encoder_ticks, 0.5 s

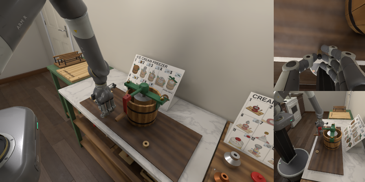R joints -33 42 4 115 -15 26 110, 443 286 64, 0 0 -100, 30 -96 0, 11, tips 0 -18 175, 30 13 177, 0 16 178, -30 13 177. Torso joints 822. Base. Camera 274 -313 627, 46 69 -56, 85 -53 4
1673,2528,2099,3359,1881,2348,3297,11,0,-18,175,30,13,177,0,16,178,-30,13,177,822,0,0,2048

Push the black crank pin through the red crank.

1721,2386,2124,3378,1842,2498,3228,0,0,-15,174,30,14,177,0,12,176,-30,14,177,822,0,0,2048
